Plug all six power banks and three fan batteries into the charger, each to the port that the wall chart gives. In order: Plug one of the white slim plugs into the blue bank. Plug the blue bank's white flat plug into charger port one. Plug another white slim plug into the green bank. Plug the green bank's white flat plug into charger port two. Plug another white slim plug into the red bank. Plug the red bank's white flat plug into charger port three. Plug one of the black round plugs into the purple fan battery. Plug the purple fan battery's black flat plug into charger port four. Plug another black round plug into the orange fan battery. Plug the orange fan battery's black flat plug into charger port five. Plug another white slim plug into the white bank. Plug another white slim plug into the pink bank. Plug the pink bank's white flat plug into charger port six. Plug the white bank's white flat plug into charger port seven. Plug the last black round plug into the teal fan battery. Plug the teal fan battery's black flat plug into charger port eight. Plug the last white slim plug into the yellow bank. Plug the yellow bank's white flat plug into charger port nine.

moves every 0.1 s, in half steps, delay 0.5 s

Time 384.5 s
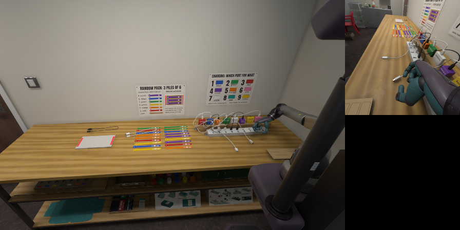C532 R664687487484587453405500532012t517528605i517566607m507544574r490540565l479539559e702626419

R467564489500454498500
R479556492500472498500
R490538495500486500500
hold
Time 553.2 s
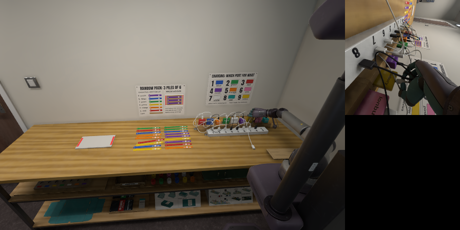C532 R668678538490551586400495492001t514535606i519558609m506545562r490542556l478542551e703646411

R500508498500500500500
hold
hold
hold
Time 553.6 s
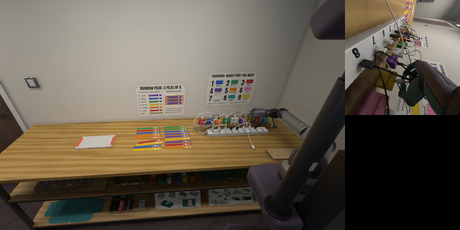C532 R668677538488550586401492492001t514535606i519558609m506545562r490542556l478542551e703646411

R500494498
R500490498
hold
hold
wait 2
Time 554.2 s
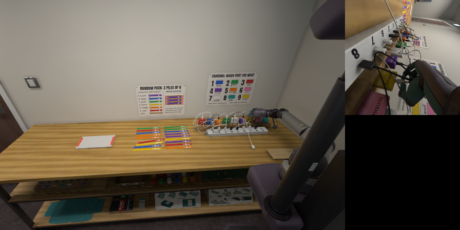C532 R668678538488550586401490492001t514535606i519558609m506545562r490542556l478542551e702647411

hold
hold
R498506498
R498514498
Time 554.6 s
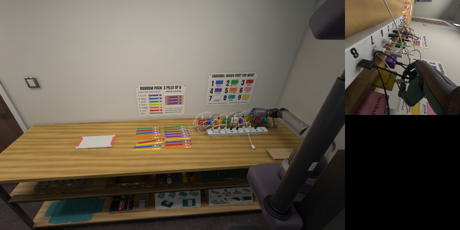C532 R668677538488551585401491492001t515535606i519558609m506545562r490542556l478542551e703647411

hold
hold
hold
hold
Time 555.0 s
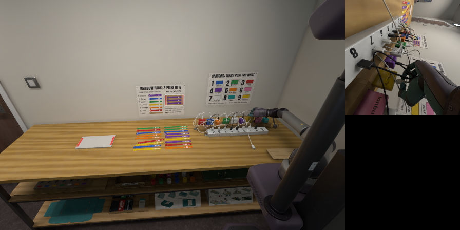C532 R668677538488551585401491492001t515535606i519558609m506545562r490542556l478542551e703647411

R500502500t505517490i503481487m500500501
R500498500t504509496i501490493m500499505r500500503l500499501
R500496500t503499500i499501498m500498508r500498508l500499504
Rt503495502i499506499m500500506r500498508l501498505
